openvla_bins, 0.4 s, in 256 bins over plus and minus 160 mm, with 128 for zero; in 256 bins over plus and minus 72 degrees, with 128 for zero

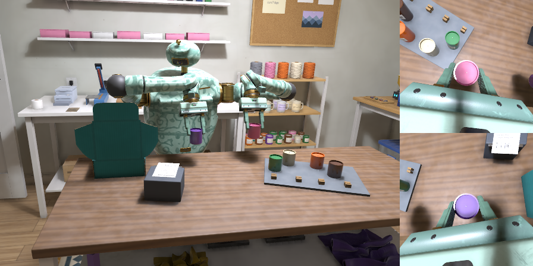R -15 -5 1252, 14 97 -20, -96 8 -27, 51. L 229 -28 1295, 4 97 -25, -99 1 -12, 51. Base. Camera 528, 2 -95 -31

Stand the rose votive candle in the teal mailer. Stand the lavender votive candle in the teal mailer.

128 128 128 128 128 128 112 128 128 128 128 128 128 112 113 40 124
